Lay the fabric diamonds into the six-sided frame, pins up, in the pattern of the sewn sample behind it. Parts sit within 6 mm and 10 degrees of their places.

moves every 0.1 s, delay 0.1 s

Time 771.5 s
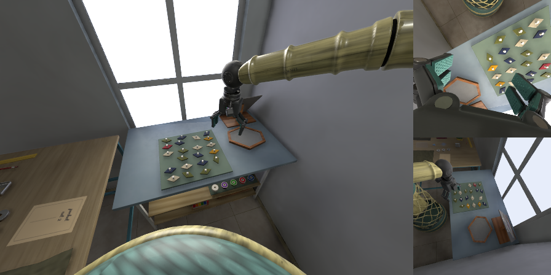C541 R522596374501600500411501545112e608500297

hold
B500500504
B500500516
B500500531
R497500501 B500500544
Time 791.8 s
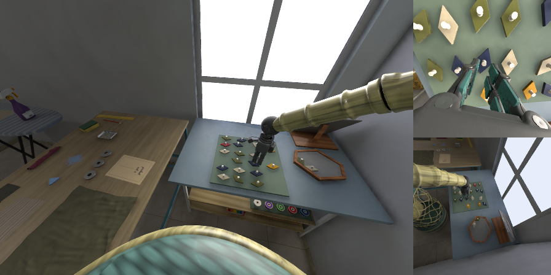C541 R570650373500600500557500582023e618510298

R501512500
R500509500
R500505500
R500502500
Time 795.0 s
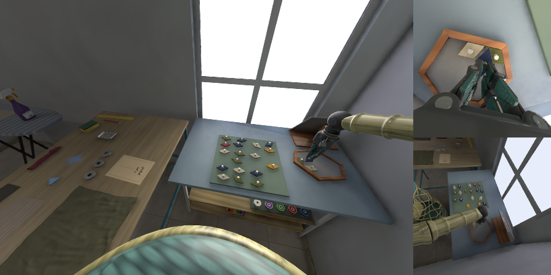C541 R648647378499600500451500587010e658537269

R499505501
R499501500
hold
hold
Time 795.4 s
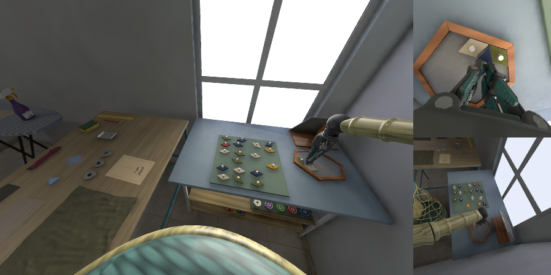C541 R649650378500600500447500585010e658539270

hold
R498500501
hold
hold
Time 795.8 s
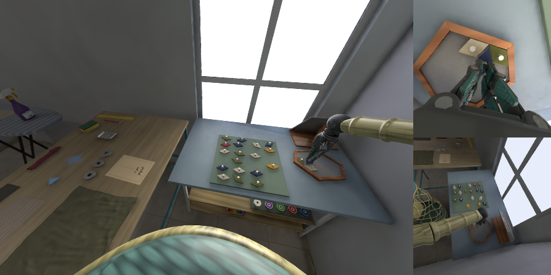C541 R649650378500600500447500585010e658539270

hold
R501503499
R501506499
R501508499
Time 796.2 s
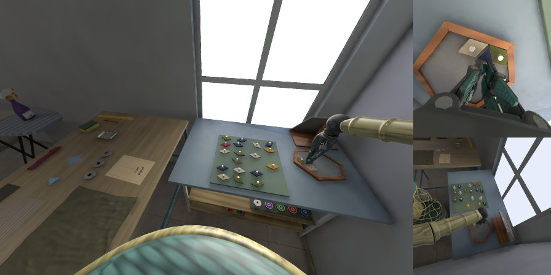C541 R649651378500600500447500585010e658540270

R500509499
R498507498
R496504498
R497501498
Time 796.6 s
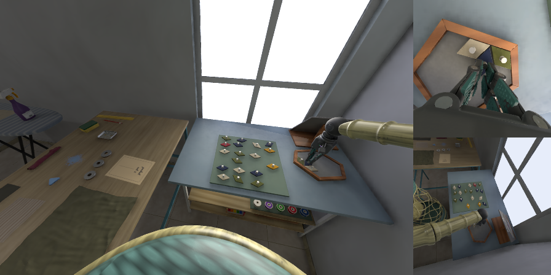C541 R649654377500600500447500585010e658541270

R498500499500500500513
hold
hold
hold
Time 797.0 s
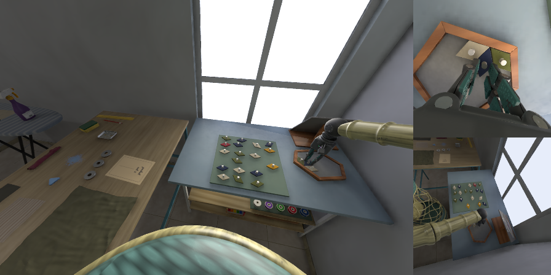C541 R649655377500600500447500585023e659541270

R500499500
R500493500
R499487501
R493480503500503500500
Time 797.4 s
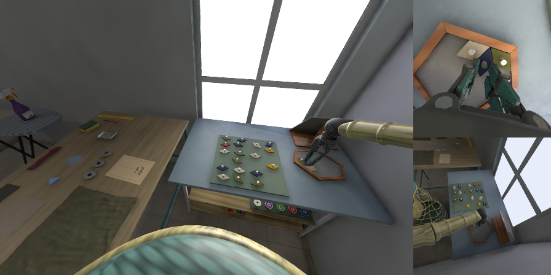C541 R649654377500600500447500585023e659541270

R485477507500506500500
R473480514500508500500e486484514
R463488520500509500500
R457495523500509500500
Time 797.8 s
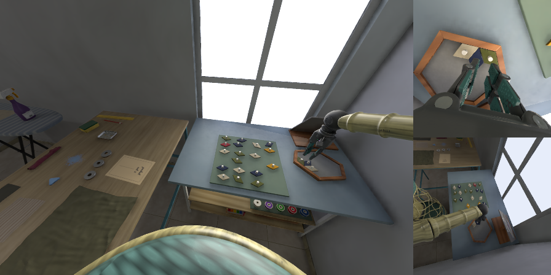C541 R642645380500600500454500589023e655535272

R457498523500509500500
R457499523500510500500
R456500523500510500500e474495529
R456502523500509500500e473497529
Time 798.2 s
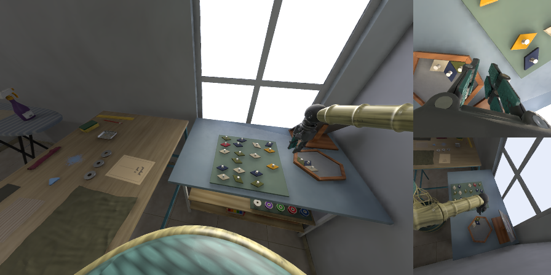C541 R624644391500600500467500594023e646533285

R458503522500509500500e475500527
R466508517500509501500e479503523
R476511512500508501500e484504517
R487511507501505500500e492506510
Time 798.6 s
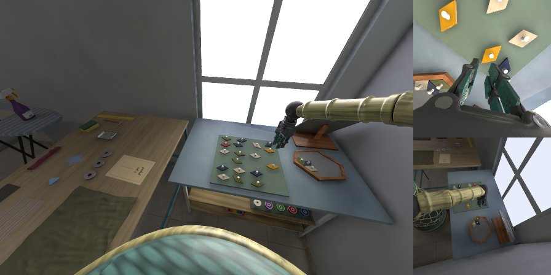C541 R606646400500600499481501598023e635533297

R494509503501503500500e497505505
hold
hold
hold
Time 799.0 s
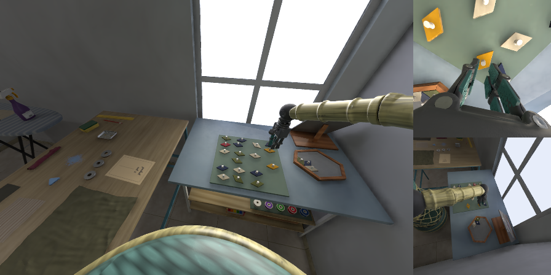C541 R602650402500600500487500599023e632534300

hold
R501500499
hold
R501500499
hold
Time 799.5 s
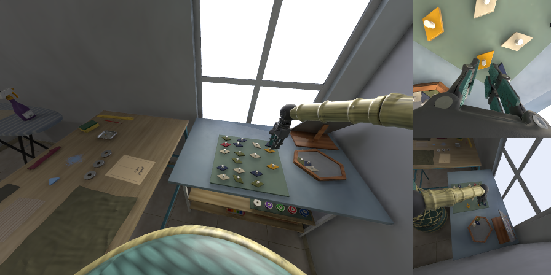C541 R603650401500600500486500599023e633534300

hold
hold
R499504500
R499509500
R499512500
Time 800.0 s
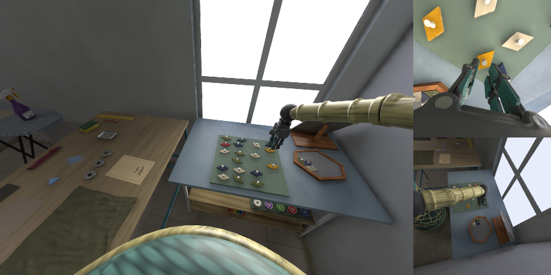C541 R603650401500600500486500599023e633535300

R499511500
R500507500
R500503500
hold
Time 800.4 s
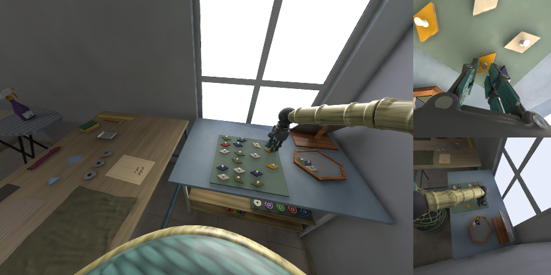C541 R603655401500600500486500599023e633537301

R500500500500500500477
hold
hold
hold
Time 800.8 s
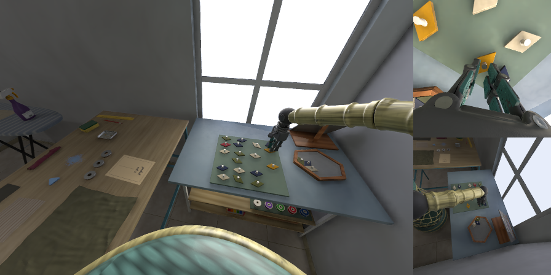C541 R603655401500600500486500599011e633538301

R499499500
R499494500
R500487499
R505479498500502500500
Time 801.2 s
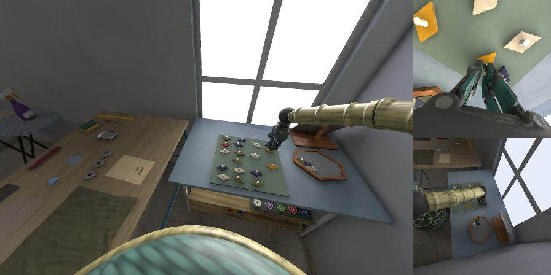C541 R602654401500600500486500599010e633537301

R511473496500503500500
R524475491500503500500
R537481486500503500500e516488478
R544489484499504500500
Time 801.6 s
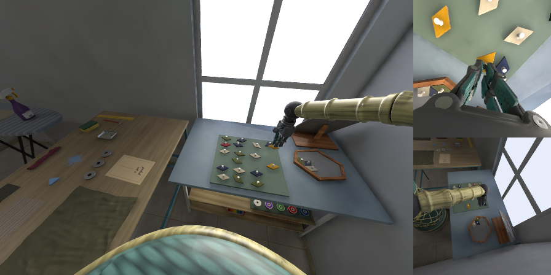C541 R608644399500600500490500599010e636532295

R545495484499504500500
R546499484500504500500
R547501483500504500500
R547505482500504499500
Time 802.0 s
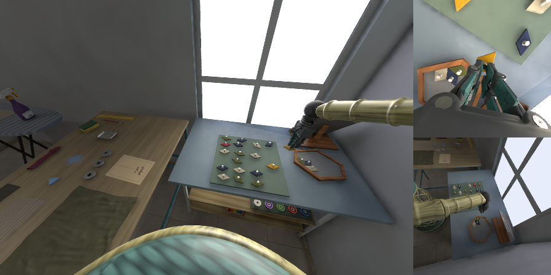C541 R628641392500600500496500600010e645531284

R543509484500504499500e515505483
R533514488500504500500e510507490
R521516492500503500500
R510514496500502499500
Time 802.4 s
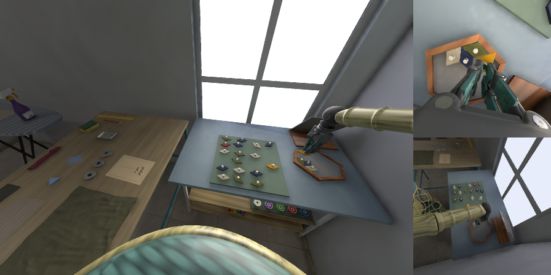C541 R647645385499600500502500600010e652534277

R504510499
R500505499
hold
hold
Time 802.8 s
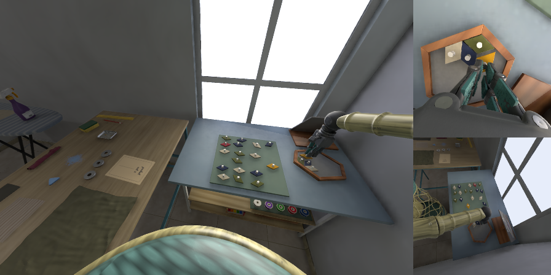C541 R650650384500600500504500600010e653536277

hold
R499500501
hold
R499500501
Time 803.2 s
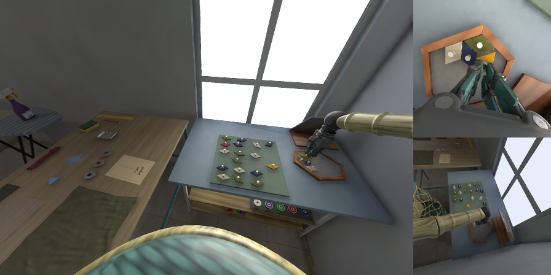C541 R650650384500600500504500600010e653536277

R499500501
hold
hold
R500503500
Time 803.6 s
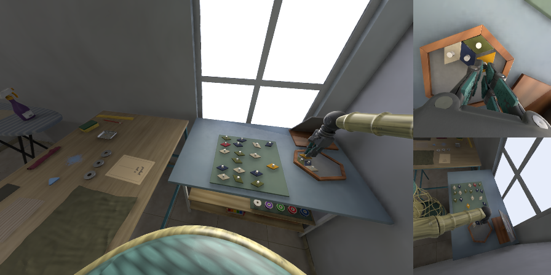C541 R649650384500600500504500600010e653536277

R500507500
R499509500
R499508500
R498506498
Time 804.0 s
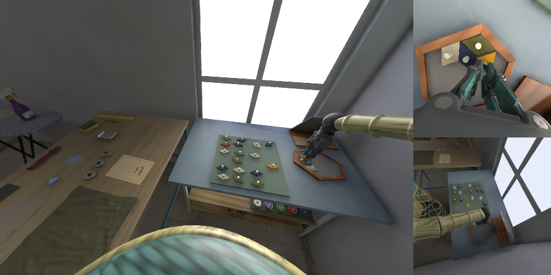C541 R649653384500600500504500600010e653538278

R498503497
R499501498
R499500500500500500513
R499500500
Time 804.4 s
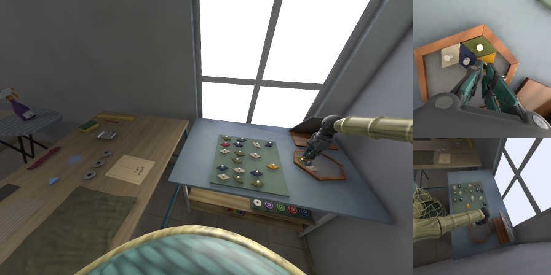C541 R649654383500600500504500600010e653538278

hold
hold
hold
R499494500
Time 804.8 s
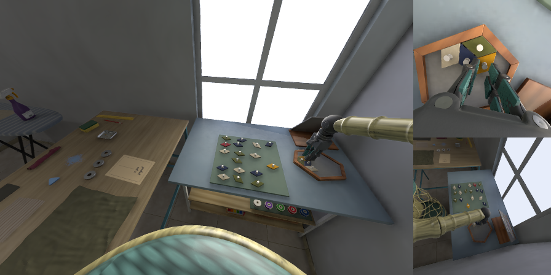C541 R649654383500600500504500600023e653538278

R499487501
R494480504500501500500
R487477508
R476481517499501500500
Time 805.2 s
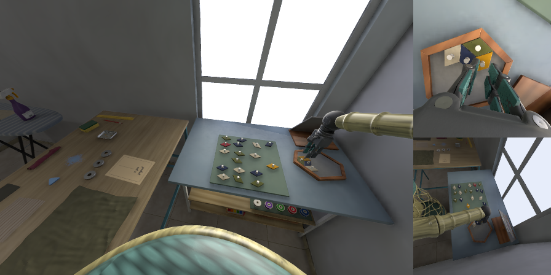C541 R647648385500600500505500600023e652536277

R466488525
R461494529500501500500e477497528
R460498529e476499529
R460499528500502500500e476502528
